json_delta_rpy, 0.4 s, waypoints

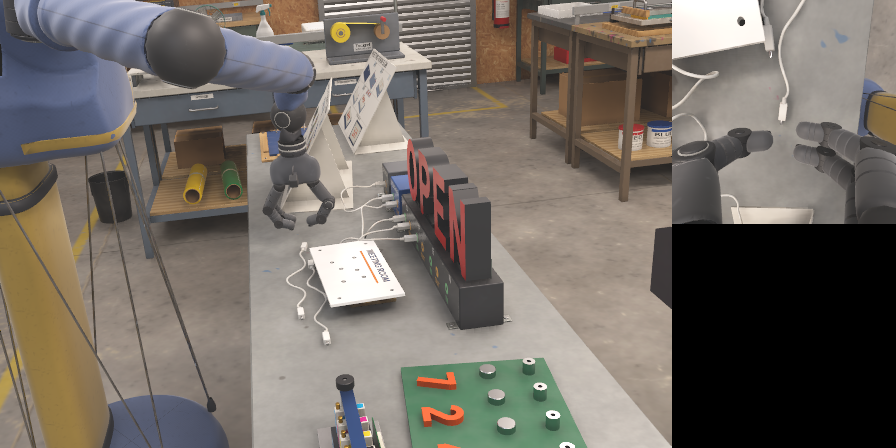R 557 -293 53, 1 8 -100, -99 17 0, 24, tips 0 -24 159, 15 23 160, -15 22 160. Base. Camera 496 -1861 673, 8 93 -37, 99 -12 -8

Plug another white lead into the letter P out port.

{"arm": {"position": {"x": -5.4, "y": -26.9, "z": -54.5}, "rotation": {"roll": -0.1, "pitch": -0.1, "yaw": -2.7}, "thumb": {"thumb_x": 0.0, "thumb_y": -0.3, "thumb_z": -0.3}, "index": {"index_x": 0.0, "index_y": 0.6, "index_z": 0.1}, "middle": {"middle_x": 0.0, "middle_y": 0.3, "middle_z": -0.3}}}
